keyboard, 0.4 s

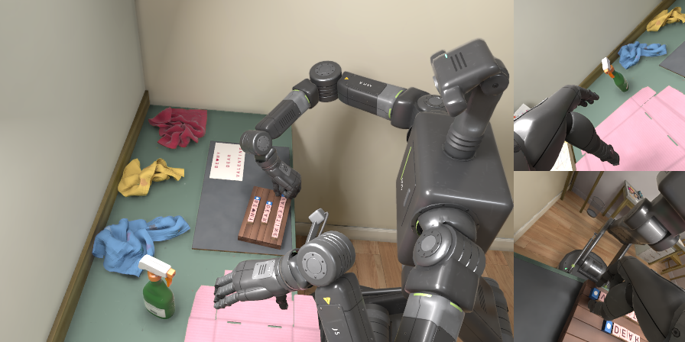R 164 969 892, 0 100 0, 97 0 -24, 16, tips 15 25 125, 15 67 125, 6 45 63, -10 42 56, -22 41 51. L 51 738 411, 0 100 0, 98 0 -22, 96, tips 15 12 123, 21 -106 124, 4 -106 125, -13 -107 122, -28 -104 102. Base. Camera 1014, 6 70 71, 100 -8 0

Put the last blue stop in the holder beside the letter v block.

R> r6 l1 x3 thumb 0 1 0 index 0 -1 1 little -1 0 1
